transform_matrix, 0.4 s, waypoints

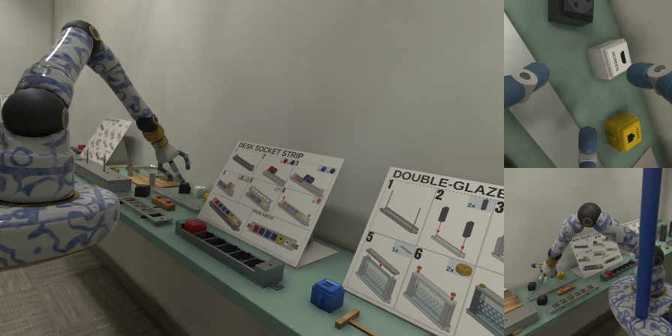R 514 417 100, 59 21 -78, 65 -69 31, 70, tips 0 -43 147, 37 22 147, -38 22 147. Base. Camera 92 -790 338, 53 84 -15, 85 -52 10
matrix: 0.475 0.651 0.592 0.514 0.691 -0.693 0.207 0.417 0.545 0.311 -0.779 0.100; gripper: 0.070; thumb: 0.000 -0.043 0.147; index: 0.037 0.022 0.147; middle: -0.038 0.022 0.147
base: 0.000 0.000 0.000

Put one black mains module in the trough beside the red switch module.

matrix: 0.111 0.888 0.446 0.544 0.822 -0.334 0.461 0.458 0.558 0.316 -0.767 0.098; gripper: 0.071; thumb: 0.000 -0.042 0.147
